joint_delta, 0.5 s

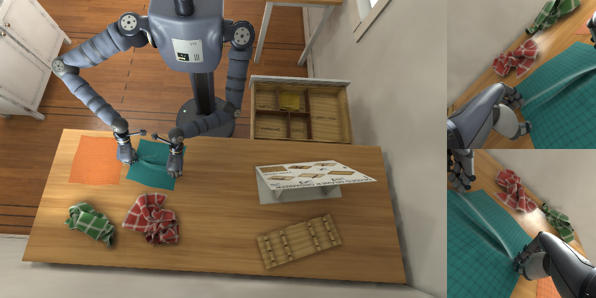R joints 73 62 -102 108 33 -48 73, 538 -285 161, 3 1 -100, 100 -1 3, 0, tips 15 35 125, 21 49 125, 3 50 125, -13 47 121, -27 49 109. L joints 40 -1 -51 84 7 -82 42, 572 -69 180, 0 0 -100, -98 19 0, 38, tips 15 -20 124, 21 -73 125, 4 -73 125, -13 -74 122, -28 -76 109. Torso joints 745. Base. Camera 790 173 1202, -30 0 -95, -4 100 1

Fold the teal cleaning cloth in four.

R498500499498498501501500t501515495i498493497m501497498r500500500l500500500 L492498496479493525502501t500500500i500500500m500500500r500500500 B500500500
